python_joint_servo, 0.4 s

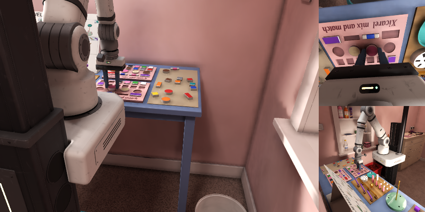R joints -5 33 133 0 14 0, 432 30 810, -1 0 -100, -7 100 0, 35. Torso joints 500. Base. Camera -483 -346 1229, 87 16 -47, 20 -98 2
arm.servo_j([-0.081, 0.577, 2.325, 0.007, 0.245, 0.004])
arm.gripper.move(0.035)
torso.move(0.500)
base.move(0.000, 0.000, 0.000)

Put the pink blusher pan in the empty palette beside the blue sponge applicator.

arm.servo_j([-0.080, 0.595, 2.323, 0.007, 0.229, 0.003])
arm.gripper.move(0.029)
